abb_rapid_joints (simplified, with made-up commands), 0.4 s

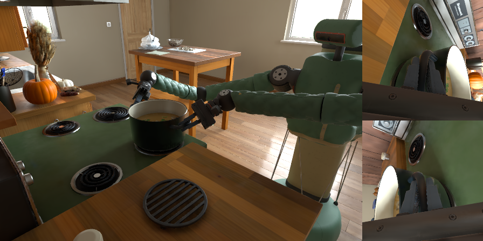R joints 36 65 -10 91 93 -58 26, 863 -633 79, 78 45 -44, 1 -71 -71, 14. L joints 102 7 -99 93 36 -56 134, 859 -315 80, 80 -42 -43, 0 -71 70, 14. Torso joints 501. Camera 1444 250 492, -65 -63 -43, -70 71 0
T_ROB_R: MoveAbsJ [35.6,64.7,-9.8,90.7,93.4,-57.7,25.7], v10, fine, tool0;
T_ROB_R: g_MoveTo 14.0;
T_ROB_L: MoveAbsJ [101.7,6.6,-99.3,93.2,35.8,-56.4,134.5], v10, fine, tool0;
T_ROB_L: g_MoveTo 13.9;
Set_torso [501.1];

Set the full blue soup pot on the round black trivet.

T_ROB_R: MoveAbsJ [36.2,65.0,-9.6,92.3,92.8,-57.2,27.1], v30, fine, tool0;
T_ROB_R: g_MoveTo 0.0;
T_ROB_L: MoveAbsJ [103.1,6.1,-98.8,93.2,36.6,-57.0,134.9], v40, fine, tool0;
T_ROB_L: g_MoveTo 0.0;
Set_torso [502.3];
